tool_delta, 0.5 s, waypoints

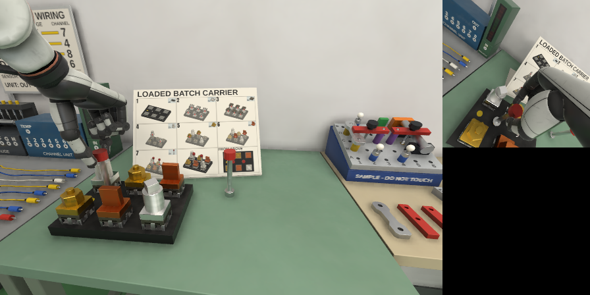R -285 197 429, 1 100 2, 10 -2 100, 17, tips 20 41 177, 23 96 178, 9 63 99, -14 58 88, -31 58 79. Base. Camera 1180, 0 40 92, 100 1 0

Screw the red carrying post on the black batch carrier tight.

R500500500500500500483t483514499i517486499m500500500r500500500l501500500
